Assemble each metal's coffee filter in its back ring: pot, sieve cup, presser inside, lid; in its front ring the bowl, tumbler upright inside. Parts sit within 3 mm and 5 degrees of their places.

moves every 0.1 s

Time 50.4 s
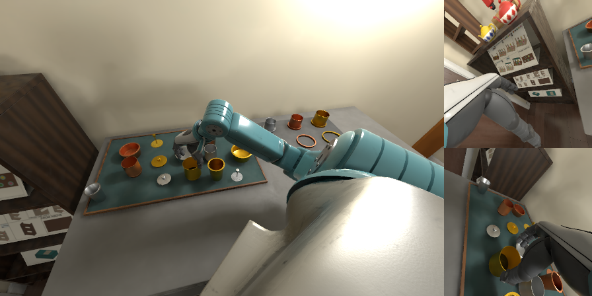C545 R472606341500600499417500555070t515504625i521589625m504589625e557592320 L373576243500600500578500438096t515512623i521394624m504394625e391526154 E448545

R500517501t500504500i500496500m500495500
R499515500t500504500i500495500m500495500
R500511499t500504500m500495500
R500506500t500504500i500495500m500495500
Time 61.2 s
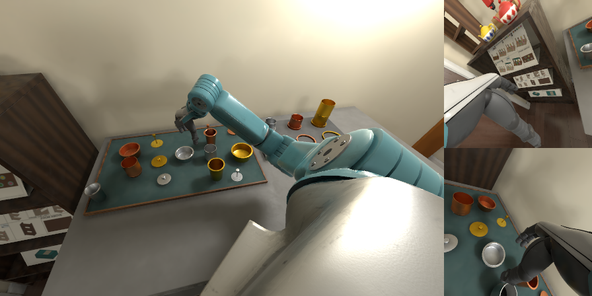C545 R467598361500600500436500576069t515504625i521588626m504589625e545588328 L373576243500600500578500438096t515512623i521394624m504394625e391526154 E448545

R447503480500490501500
R447503480500490500500
R447502481500490500500
R447502480500491501500
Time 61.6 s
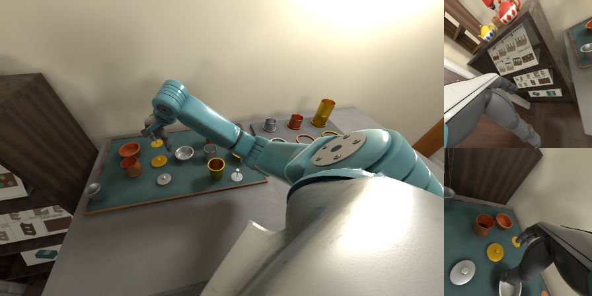C545 R445599353501600500425500567069t515504625i521588626m504589625e526588327 L373576243500600500578500438096t515512623i521394624m504394625e391526154 E448545

R447503480500492501500
R449503481500492501500
R452504483500492501500
R461508486500494501500
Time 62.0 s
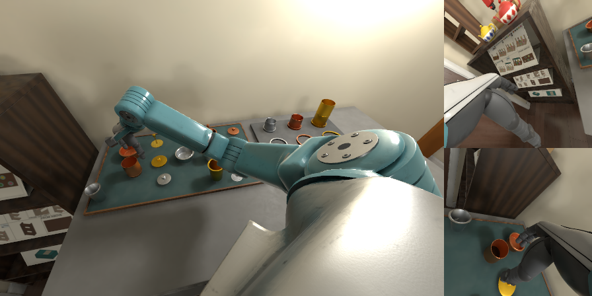C545 R424600346500600500418500558069t515504625i521588626m504589625e510585324 L373576243500600500578500438096t515512623i521394624m504394625e391526154 E448545

R472512489500496501500
R485513494500498501500
R495513498
R500509501
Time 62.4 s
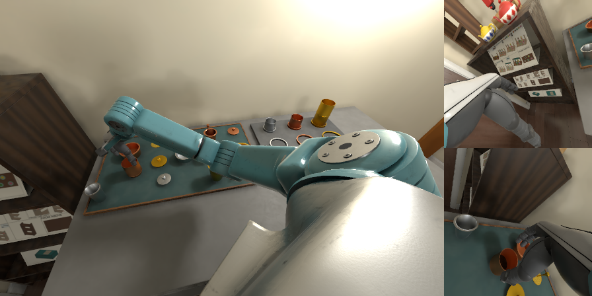C545 R418605343500600500417500556069t515504625i521588626m504589625e505585321 L373576243500600500578500438096t515512623i521394624m504394625e391526154 E448545

R500504501
hold
R500500500
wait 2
R501506500t500505500i500496500m500495500
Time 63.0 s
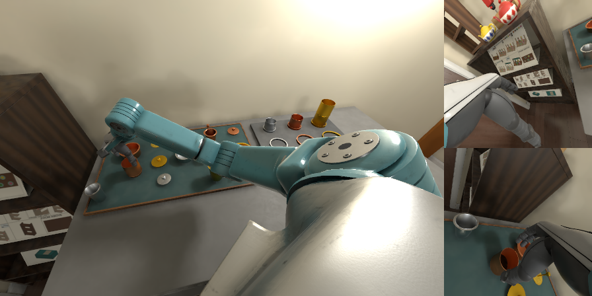C545 R418606344500600500417500556069t515504625i521588626m504589625e505585321 L373576243500600500578500438096t515512623i521394624m504394625e391526154 E448545

R501512500
R501516500500500499500i500496500m500495500
R500517500t500504500i500496500m500495500
R499514500t500504500i500495500m500495500
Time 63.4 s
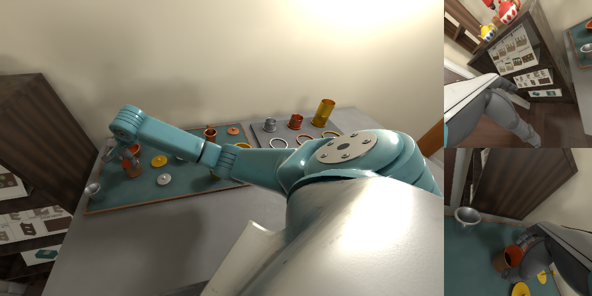C545 R418612344500600500417500556059t515509625i521584626m504584626e506587320 L373576243500600500578500438096t515512623i521394624m504394625e391526154 E448545

R500510500500499500500t500504500m500495500
R500506500t500504500i500495500m500495500
Rt500504500i500495500m500495500
Rt500504500i500495500m500495500
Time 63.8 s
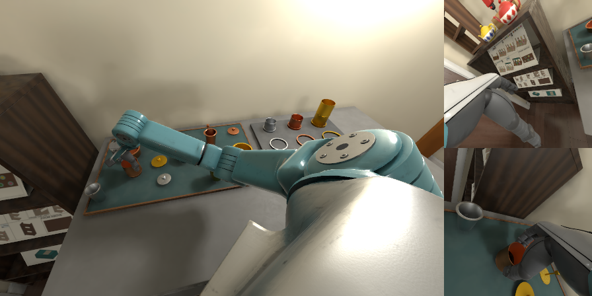C545 R418615344500600500416500555048t515514625i521578626m504577626e507588319 L373576243500600500578500438096t515512623i521394624m504394625e391526154 E448545

Rt500499500i500495500m500500499
Rt500505499i500497499m500498499
Rt500512499i500494499m500497499
Rt501518497i500492498m500495499
R500499500i500491499m500495499
R500496500t501517498i500489499m500493499
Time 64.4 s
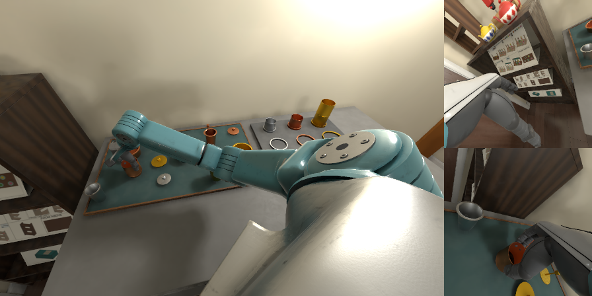C545 R418615344500600500416500555045t515516624i521576625m504577625e507588319 L373576243500600500578500438096t515512623i521394624m504394625e391526154 E448545

R500493500t501516498
R500488500i499489498
R500484500
R500483500
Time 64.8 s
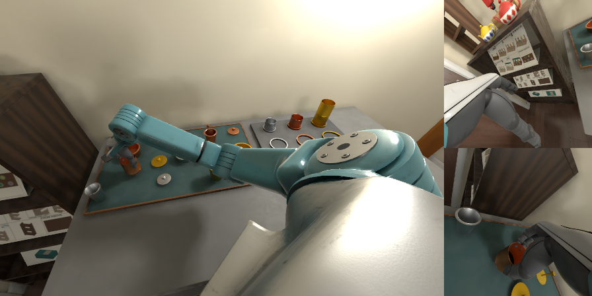C545 R418609343500600500416500555045t515515625i521575625m504576625e506587320 L373576243500600500578500438096t515512623i521394624m504394625e391526154 E448545

R500485500
R500491501
hold
hold
hold
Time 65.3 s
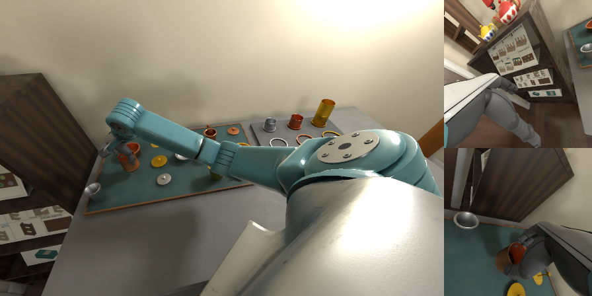C545 R418606344500600500416500555045t515515625i521575625m504576625e505585321 L373576243500600500578500438096t515512623i521394624m504394625e391526154 E448545

R501492500500501500500
R504484501500502500500
R513476505500503500500
R524475510500505500500
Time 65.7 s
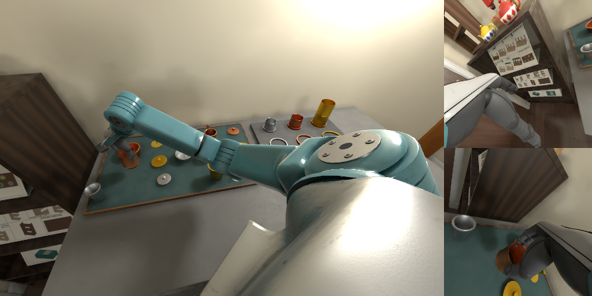C545 R421601344500600500418500557045t515515625i521575625m504576625e505584322 L373576243500600500578500438096t515512623i521394624m504394625e391526154 E448545

R538480515500506500500
R548488519500507500500
R552494522500508500500
R553498522500509499500
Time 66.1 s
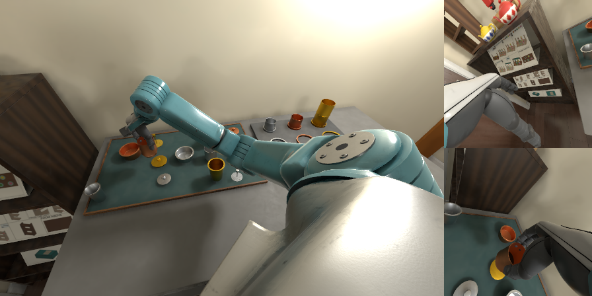C545 R439595352499600500424499565045t515515625i521575625m504576625e518586327 L373576243500600500578500438096t515512623i521394624m504394625e391526154 E448545

R554499522500509499500
R554499521500510499500
R553499522500510500500
R553499522499510500500e545497503
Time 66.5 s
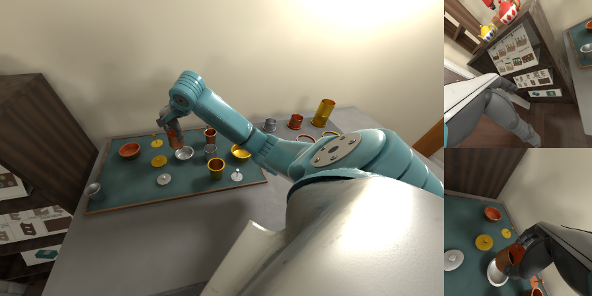C545 R461594361499600500434499575045t515515625i521575625m504576625e536587329 L373576243500600500578500438096t515512623i521394624m504394625e391526154 E448545

R554498522500510499500
R554498521500511499500
R553499521500511499500
R553499521500510499500
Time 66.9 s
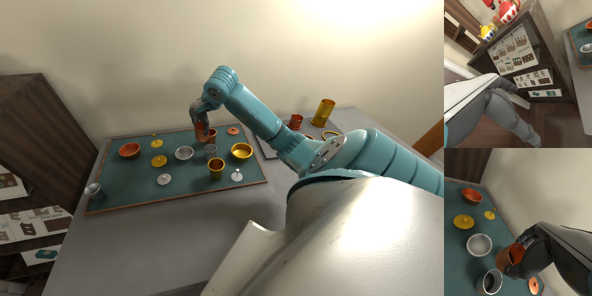C545 R483594369500600500446500584045t515515625i521575625m504576625e554585328 L373576243500600500578500438096t515512623i521394624m504394625e391526154 E448545

R553498522500510500500
R553498522500511500500
R553499522500511499500
R553499521500511499500
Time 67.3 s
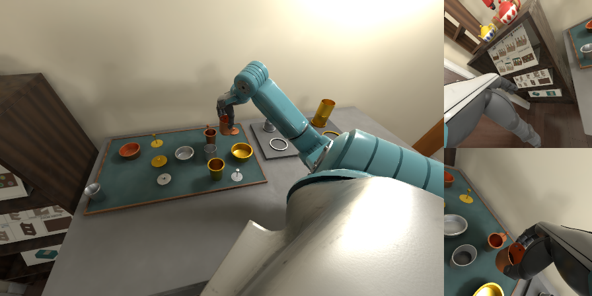C545 R505593378499600500459500591045t515515625i521575625m504576625e567584323 L373576243500600500578500438096t515512623i521394624m504394625e391526154 E448545

R553498521500511499500
R553499521500511499500
R553499522500511499500
R553499522500511500500
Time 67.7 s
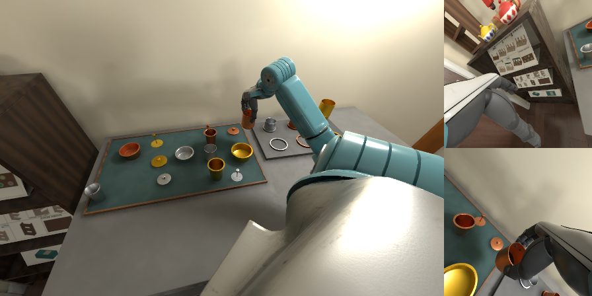C545 R528593387500600500473500596045t515515625i521575625m504576625e574584318 L373576243500600500578500438096t515512623i521394624m504394625e391526154 E448545

R553499522500510500500
R553499521500510499500
R553498521500510499500
R553498521501509499500
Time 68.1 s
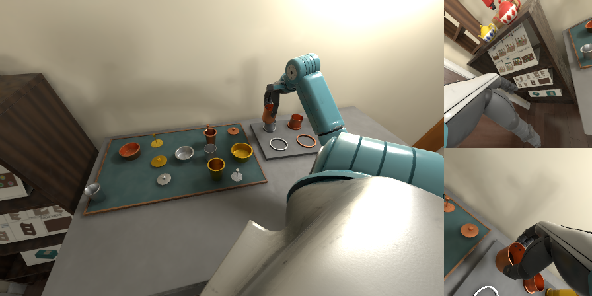C545 R547593395499600500486500599045t515515625i521575625m504576625e578583317 L373576243500600500578500438096t515512623i521394624m504394625e391526154 E448545

R553498522501509499500
R553498522500509499500
R551498521500508499500
R548500519501507499500
